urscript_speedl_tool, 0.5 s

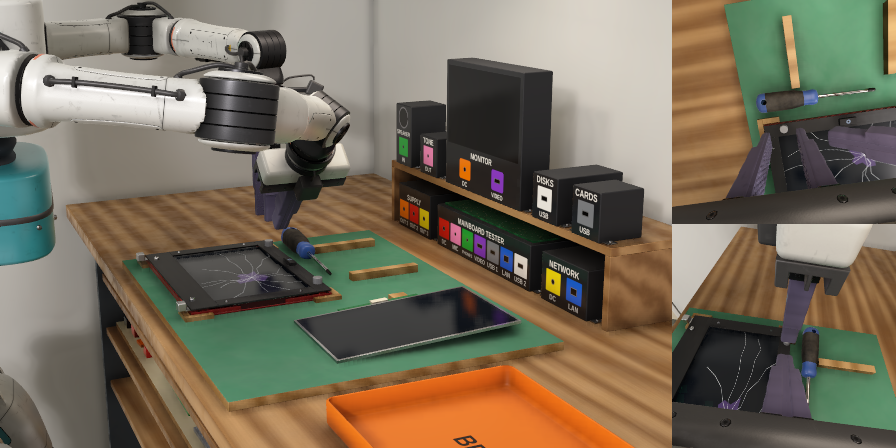R -93 401 1563, -27 71 65, 92 0 38, 0. L -118 404 1633, 0 100 0, 38 0 -92, 36. Base. Camera 489, 0 25 97, 100 2 0

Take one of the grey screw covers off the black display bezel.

speedl(in_tool([-0.057, 0.000, 0.060, -0.01, 0.01, -0.01]), a=5) # right
rq_move(255) # right
speedl(in_tool([0.001, 0.000, 0.082, 0.00, 0.00, 0.00]), a=5) # left
rq_move(183) # left
set_base([0.000, 0.000, 0.000])
